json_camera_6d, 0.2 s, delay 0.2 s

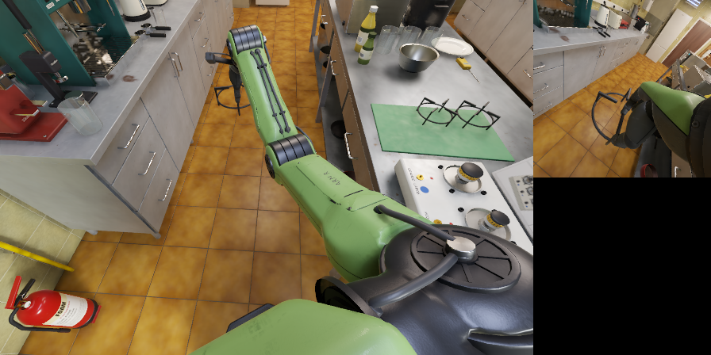R -97 -271 728, -11 59 80, -12 -81 58, 28, tips 13 17 124, 15 74 125, 6 45 63, -10 43 56. Base. Head -26 54. Camera 672, 0 -58 -81
{"arm": {"position": [-0.097, -0.271, 0.728], "rotation": [-0.986, 0.034, -0.163, -0.123, -0.808, 0.576], "gripper": 0.028, "thumb": [0.013, 0.017, 0.124], "index": [0.015, 0.074, 0.125], "middle": [0.006, 0.045, 0.063], "ring": [-0.010, 0.043, 0.056]}, "base": [0.000, 0.000, 0.000], "head": [-0.451, 0.951]}

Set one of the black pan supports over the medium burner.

{"arm": {"position": [-0.096, -0.273, 0.729], "rotation": [-0.987, 0.027, -0.158, -0.114, -0.809, 0.576], "gripper": 0.012, "thumb": [0.017, 0.051, 0.114], "index": [0.020, 0.040, 0.113], "middle": [0.006, 0.045, 0.063], "ring": [-0.010, 0.043, 0.056]}, "base": [-0.012, 0.000, -0.020], "head": [-0.450, 0.951]}
